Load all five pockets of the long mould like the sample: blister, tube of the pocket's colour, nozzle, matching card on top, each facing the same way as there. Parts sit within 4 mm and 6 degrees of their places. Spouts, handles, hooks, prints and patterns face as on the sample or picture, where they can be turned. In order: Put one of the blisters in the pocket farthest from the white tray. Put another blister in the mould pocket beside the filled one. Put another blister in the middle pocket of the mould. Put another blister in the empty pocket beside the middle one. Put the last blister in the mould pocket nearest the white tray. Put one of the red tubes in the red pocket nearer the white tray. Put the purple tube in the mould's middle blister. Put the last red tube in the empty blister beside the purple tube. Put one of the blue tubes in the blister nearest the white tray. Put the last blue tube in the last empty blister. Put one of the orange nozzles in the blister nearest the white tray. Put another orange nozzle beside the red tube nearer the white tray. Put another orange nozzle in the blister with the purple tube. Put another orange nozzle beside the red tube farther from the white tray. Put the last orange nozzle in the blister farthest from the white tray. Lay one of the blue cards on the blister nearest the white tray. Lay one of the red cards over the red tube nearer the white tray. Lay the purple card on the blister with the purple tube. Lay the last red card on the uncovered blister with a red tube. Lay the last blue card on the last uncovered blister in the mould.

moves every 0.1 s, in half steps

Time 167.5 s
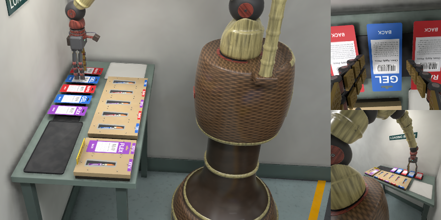C533 R410696636500600500506500600075e485554621

R502514498
R502522500
R500524500
R502518500
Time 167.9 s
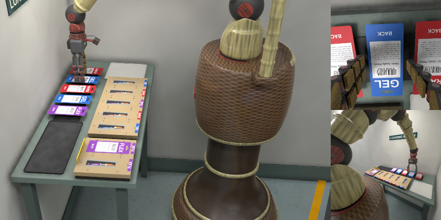C533 R410700636500600500506500600075e483557621

R504508500
R504500500
hold
hold
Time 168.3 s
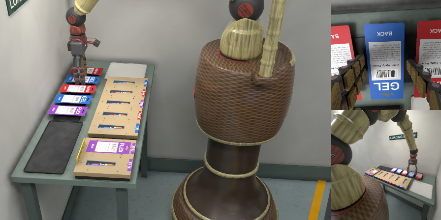C533 R410702636500600500506500600075e483558621

R502498498500500500489
hold
hold
R502496500
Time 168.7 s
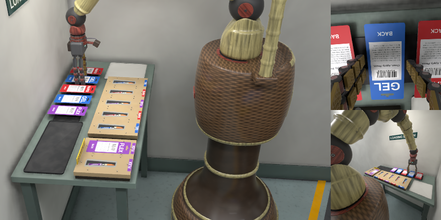C533 R410702636500600500506500600074e483558621

hold
hold
hold
hold
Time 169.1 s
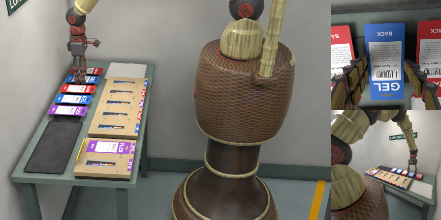C533 R410702636500600500506500600065e483558621

hold
hold
R504488500
R508480498
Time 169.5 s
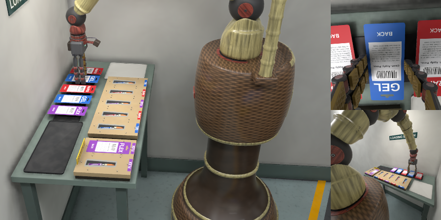C533 R410701636500600500506500600065e483558621

R522464497
R542454493
R564456492
R584470489
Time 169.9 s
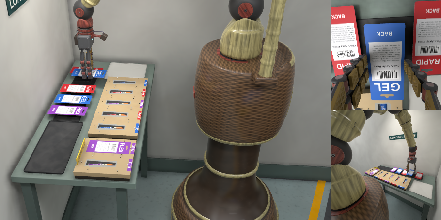C533 R421693635500600500506500600065e489548620

R596484487500500500500
R601494485
R601498485500498498500
R599498485500498498500
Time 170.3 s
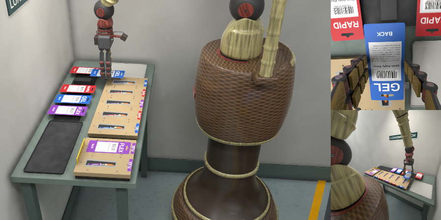C533 R442692632499600500505500600065e499537619

R590500489
R580504491
R564512492
R548520494
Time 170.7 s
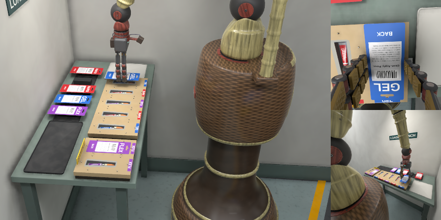C533 R458695630499600500505500600065e505533618

R530518495
R516510499
R508502500
hold
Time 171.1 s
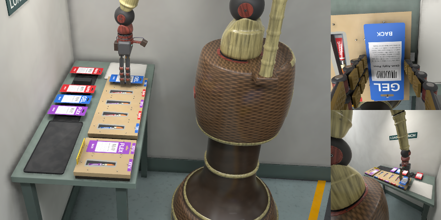C533 R461697630500600500505500600065e505534619

hold
hold
R502500500500498500500
R502504500
R502506500
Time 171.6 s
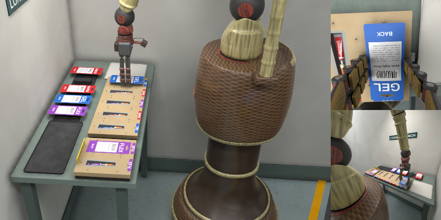C533 R461698630500600500504500600065e505534619

R500508500
R500506500
R502502500500500500508
hold
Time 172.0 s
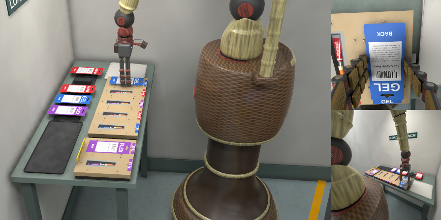C533 R461700630500600500504500600065e504536619

hold
hold
hold
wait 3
R498488500
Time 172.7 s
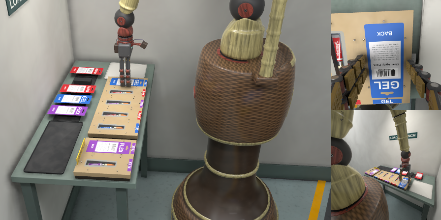C533 R461700630500600500504500600073e504536619

R492480504
R476468513
R459464525
R437472538
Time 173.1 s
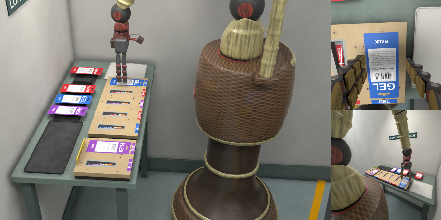C533 R456694633500600500504500600073e505533620

R418486547500502500500
R410494551
R408496553
R408496553
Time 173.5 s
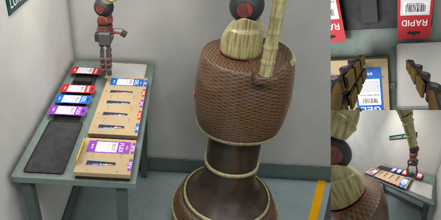C533 R437693643501600500505500600073e498540625

R410496551
R416496547
R427500542502502502500
R441506534
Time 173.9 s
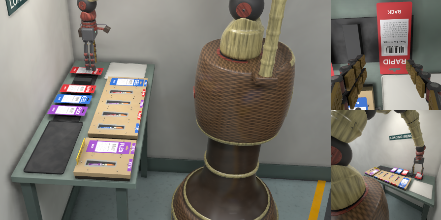C533 R418693654501600500505500600073e490551630

R457510525
R474510513
R486504506
R496500502
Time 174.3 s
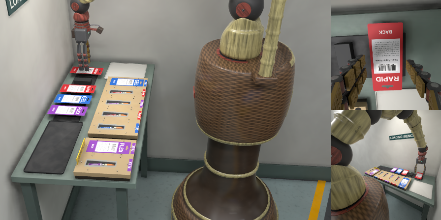C533 R411696658501600500506500600073e486557632

R502498500500500502503
R504498498
hold
R502496498500500500503
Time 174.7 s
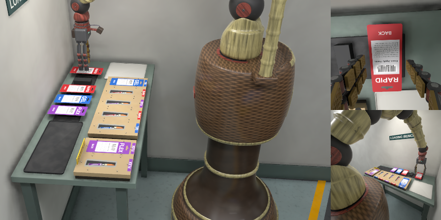C533 R411696658500600500506500600075e486557632

hold
hold
R502504498
R504512498
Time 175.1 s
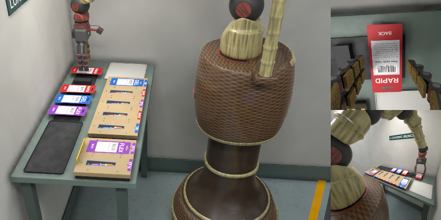C533 R411697658500600500506500600076e486558632

R504522498
R502524500
R502518500
R502508498502500502500
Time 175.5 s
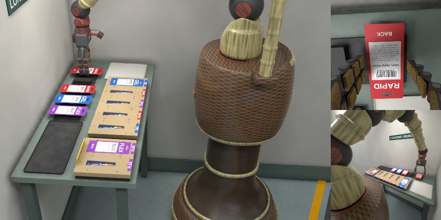C533 R411702658500600500506500600076e485561633

R502500498
hold
hold
R502496498500500500488
hold
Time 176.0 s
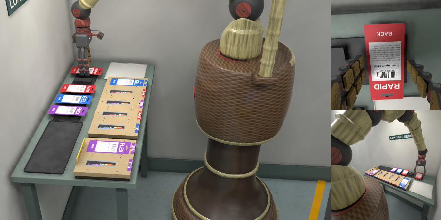C533 R411702658500600500506500600076e485561633

hold
hold
hold
hold
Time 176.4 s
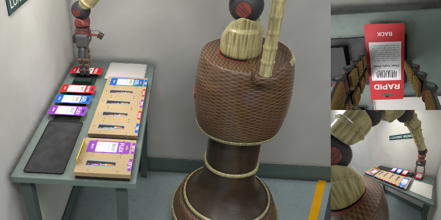C533 R411702658500600500506500600065e485561633

hold
hold
R504488496
R508478492500500500497
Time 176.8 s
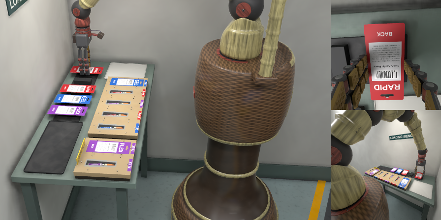C533 R411701658500600500506500600065e485561633

R519460479500500500496
R535450463500500500508
R554458446
R568474430
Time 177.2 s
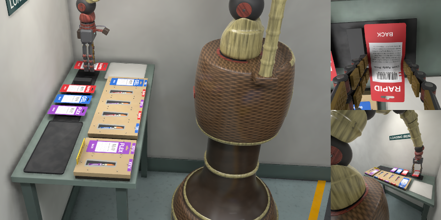C533 R420693649499600500506500600064e490550628

R575488422
R575494420
R579498420
R579496420498498498500
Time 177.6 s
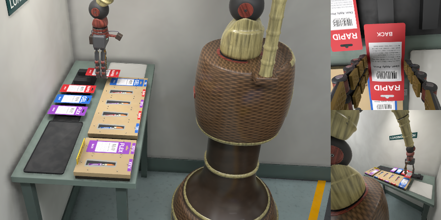C533 R436692632499600501506499600064e497540619

R579496420
R577498422
R572500428
R564504436
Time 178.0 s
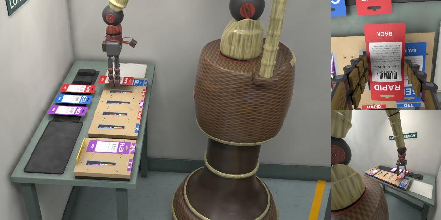C533 R452693616500600500505500600064e504533610

R550512450
R539520463500498500500
R525518477
R514510488
